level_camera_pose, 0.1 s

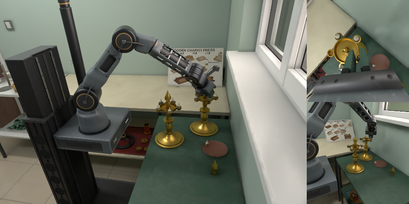R 255 502 1003, 50 76 41, 63 1 -78, 14. Base. Camera 757, -3 47 88, 100 6 0
R564625501550576541563501422014 B500500500

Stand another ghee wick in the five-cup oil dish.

R564626501550576541563501422010
